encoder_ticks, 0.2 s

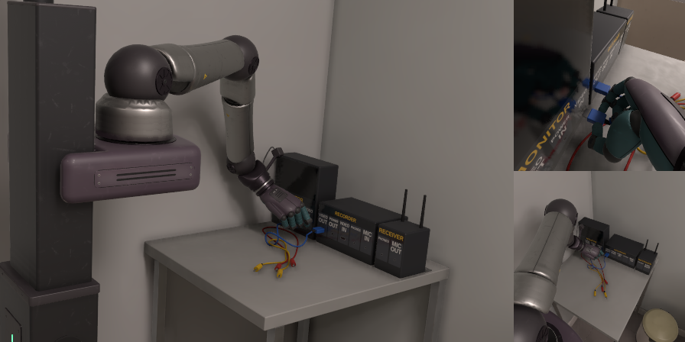R joints -26 85 15 59 101 -63 -2, 654 207 32, 50 2 -87, 9 -100 3, 7, tips 17 31 107, 18 61 109, 6 45 62, -10 43 56, -22 42 51. Torso joints 831. Base. Camera -484 -1042 556, 60 77 -22, 79 -60 7
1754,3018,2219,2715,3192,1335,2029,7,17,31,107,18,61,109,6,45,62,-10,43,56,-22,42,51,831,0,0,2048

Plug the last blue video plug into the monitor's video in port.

1756,3025,2221,2697,3193,1334,2015,0,19,43,101,20,48,102,6,45,62,-10,43,56,-21,41,51,831,0,0,2048
